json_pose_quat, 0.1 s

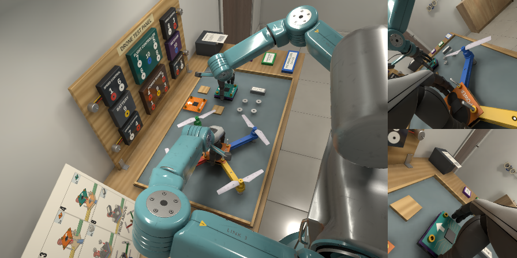R 590 -399 42, 1 -1 -100, 10 -100 1, 91, tips 15 -6 124, 21 100 125, 5 100 125. L 487 -85 55, 1 -2 -100, -15 99 -2, 77, tips 15 0 125, 21 -92 126, 4 -92 125. Base. Camera 234 378 778, 38 -54 -75, -88 -47 -11
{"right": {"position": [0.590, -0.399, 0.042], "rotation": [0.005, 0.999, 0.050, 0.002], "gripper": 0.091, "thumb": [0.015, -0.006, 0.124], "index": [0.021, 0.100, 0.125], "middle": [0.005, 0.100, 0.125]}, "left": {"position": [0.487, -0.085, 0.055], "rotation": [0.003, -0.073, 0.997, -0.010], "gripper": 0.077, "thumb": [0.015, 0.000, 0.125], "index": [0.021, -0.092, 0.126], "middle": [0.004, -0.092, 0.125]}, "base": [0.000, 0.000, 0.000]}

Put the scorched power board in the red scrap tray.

{"left": {"gripper": 0.061, "thumb": [0.015, -0.006, 0.125], "index": [0.021, -0.087, 0.126], "middle": [0.004, -0.089, 0.125]}}
